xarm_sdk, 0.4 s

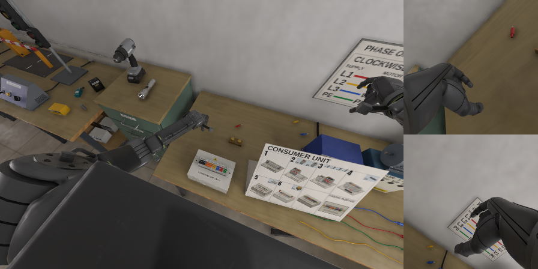R 584 -275 1242, 46 0 -89, 89 0 46, 42, tips 13 2 104, 13 77 105, 5 37 63, -8 34 56, -18 33 50. L 583 197 847, 1 0 -100, -100 0 -1, 22, tips 13 -15 104, 13 -63 105, 6 -36 62, -8 -34 55, -17 -32 50. Base. Head 22 58. Camera 118 25 1553, 49 20 -85, 38 -93 0
right.set_servo_cartesian([583.6, -275.3, 1242.0, 152.3, -0.2, 90.1])
right.set_gripper_position(443)
right.move_thumb(12.9, 2.1, 104.3)
right.move_index(12.8, 76.7, 104.9)
right.move_middle(5.2, 36.8, 62.7)
right.move_ring(-7.9, 33.6, 55.8)
right.move_little(-18.1, 33.0, 50.5)
left.set_servo_cartesian([582.7, 197.2, 846.8, -179.7, 0.1, -90.0])
left.set_gripper_position(237)
left.move_thumb(12.8, -14.8, 104.4)
left.move_index(12.7, -63.4, 105.5)
left.move_middle(5.7, -36.3, 62.3)
left.move_ring(-7.8, -33.7, 55.4)
left.move_little(-17.4, -32.5, 50.0)
base.move(0.0, 0.0, 0.0)
head.move(22.1, 57.9)

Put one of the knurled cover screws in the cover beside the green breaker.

right.set_servo_cartesian([583.3, -270.5, 1243.1, 152.3, 0.0, 90.1])
right.set_gripper_position(439)
right.move_thumb(12.9, 2.7, 104.8)
right.move_middle(5.2, 36.8, 62.8)
right.move_ring(-7.9, 33.5, 55.9)
right.move_little(-18.0, 33.0, 50.6)
left.set_servo_cartesian([582.6, 200.3, 846.1, -179.7, -0.1, -90.0])
left.set_gripper_position(235)
left.move_thumb(12.9, -14.3, 104.5)
left.move_index(12.7, -63.0, 105.6)
left.move_middle(5.4, -36.4, 62.3)
left.move_ring(-7.8, -33.7, 55.5)
left.move_little(-18.0, -32.5, 50.1)
base.move(0.5, -21.0, 0.0)
head.move(22.0, 57.9)
